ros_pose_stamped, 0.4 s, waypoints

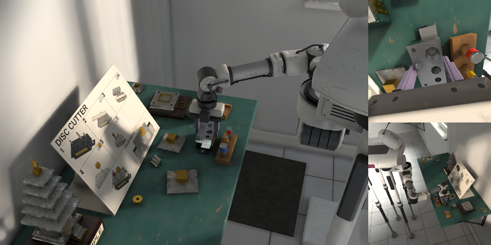R 645 -133 44, 0 0 -100, -96 -28 0, 56. Base. Camera 80 832 1021, 43 -63 -64, -84 -55 -3
pose: {position: {x: 0.6453, y: -0.1332, z: 0.0436}, orientation: {x: -0.801, y: 0.598, z: 0.002, w: 0.001}}
gripper: {position: 0.0559}
base: {forward: 0.0000, left: 0.0000, turn_left: 0.000}

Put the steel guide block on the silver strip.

gripper: {position: 0.0669}
base: {forward: 0.0001, left: 0.0000, turn_left: 0.000}
